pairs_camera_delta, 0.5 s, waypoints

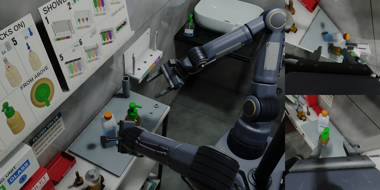R 48 -30 1241, -76 52 38, -39 -85 36, 70. L -85 150 1109, -32 5 95, 7 -99 7, 70. Base. Camera 1098, 1 -71 -70

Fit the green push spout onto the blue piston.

R: position x=+25 y=-11 z=+12 rotation rx=+10.1 ry=-3.6 rz=-7.3 | L: position x=+0 y=+0 z=+0 rotation rx=-0.1 ry=+0.1 rz=+0.0 | base forward=+0 left=+0 turn_left=+0.0
